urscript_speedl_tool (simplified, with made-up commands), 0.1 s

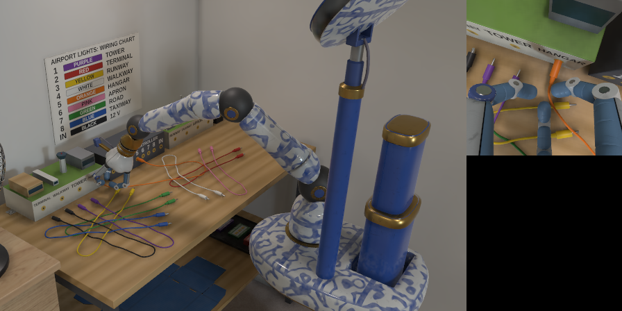R -375 917 1531, -47 87 13, 66 25 71, 20, tips 0 -19 133, 18 8 134, -12 7 131. Base. Camera 960, 2 46 89, 100 -4 0

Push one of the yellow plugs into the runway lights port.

speedl(in_tool([-0.081, -0.005, -0.087, 0.35, -0.64, -1.33]), a=5)
rq_move(216)
set_thumb([0.000, 0.000, 0.000])
set_index([-0.019, 0.006, -0.005])
set_middle([0.020, -0.014, -0.009])
set_base([0.000, 0.000, 0.00])
